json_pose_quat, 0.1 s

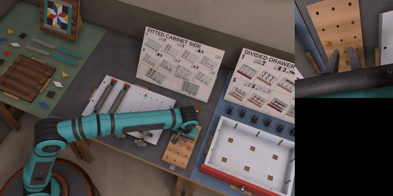R 363 -709 70, 0 1 -100, 21 98 1, 24. Camera -249 -678 1425, 51 11 -85, 21 -98 -1
{"arm": {"position": [0.363, -0.709, 0.070], "rotation": [0.000, 0.103, 0.995, 0.004], "gripper": 0.024}}

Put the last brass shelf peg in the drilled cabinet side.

{"arm": {"position": [0.342, -0.744, 0.057], "rotation": [-0.001, 0.103, 0.995, 0.001]}}
